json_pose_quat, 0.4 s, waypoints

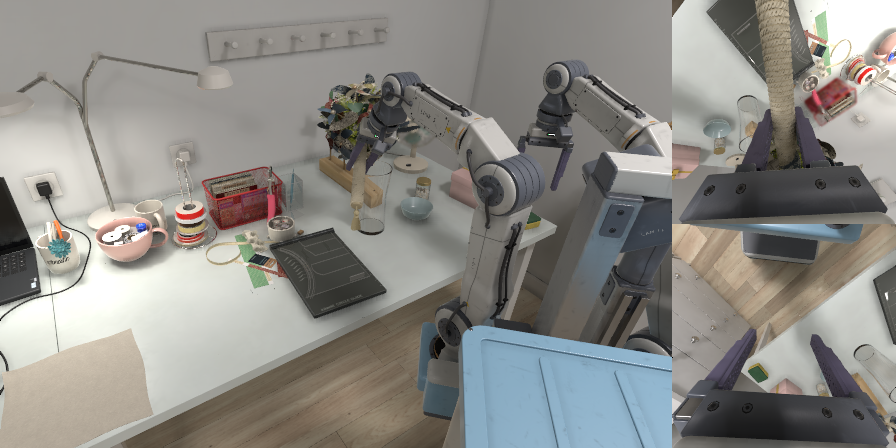R 577 57 320, 0 0 -100, 0 100 0, 80. L 536 475 329, 28 38 -88, -26 91 31, 29. Camera -403 326 786, 82 17 -55, 22 -98 1
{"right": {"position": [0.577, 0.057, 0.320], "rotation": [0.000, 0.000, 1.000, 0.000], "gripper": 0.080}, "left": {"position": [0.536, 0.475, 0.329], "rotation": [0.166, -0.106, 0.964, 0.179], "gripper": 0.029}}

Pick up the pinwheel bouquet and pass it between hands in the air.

{"left": {"position": [0.584, 0.393, 0.311], "rotation": [0.209, 0.055, 0.965, 0.147], "gripper": 0.000}}
